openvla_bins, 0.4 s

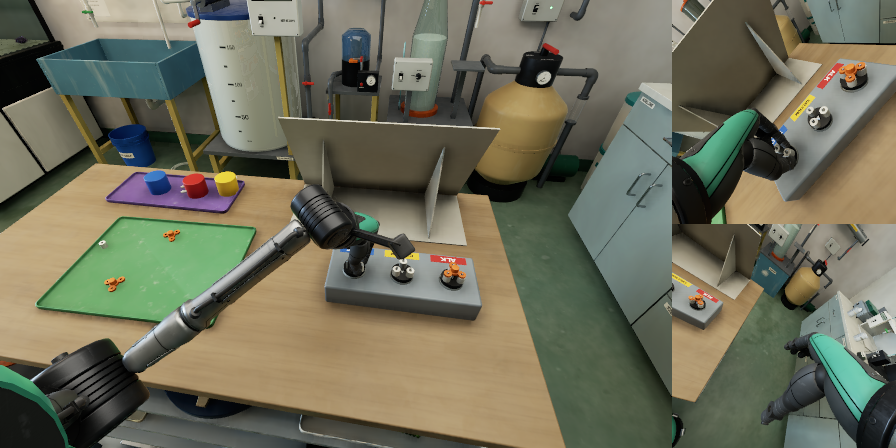R 417 92 301, 1 75 66, 29 -63 72, 96, tips 15 -12 123, 21 106 124, 4 106 125, -13 107 122, -28 104 102. L 46 71 596, 2 72 69, -45 62 -64, 6, tips 15 -30 125, 16 -59 126, 6 -44 68, -10 -41 60, -22 -40 55. Base. Head 17 39. Camera 532, -1 -75 -66

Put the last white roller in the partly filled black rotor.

128 128 128 128 128 128 255 128 128 128 128 128 128 128 128 128 128 128 128 128 128 128 122 118 120 128 127 127 43 128 131 128 127 122 127 128 129 131 128 128 130 128 129 131 128 128 128 128 128
